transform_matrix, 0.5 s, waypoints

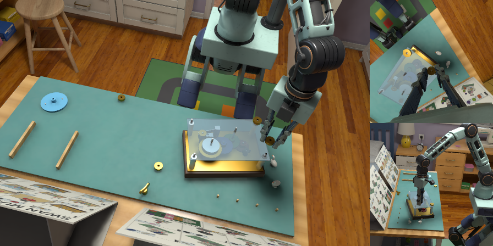R 480 153 154, -1 0 -100, 35 94 0, 24. Base. Camera 980 -31 772, -61 -7 -79, -22 97 9
matrix: -0.936 0.353 -0.006 0.480 0.353 0.936 -0.002 0.153 0.005 -0.004 -1.000 0.154; gripper: 0.024
base: 0.000 0.000 0.000

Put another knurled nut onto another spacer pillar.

matrix: -0.990 0.143 0.000 0.508 0.143 0.990 -0.003 0.152 0.000 -0.003 -1.000 0.149; gripper: 0.000
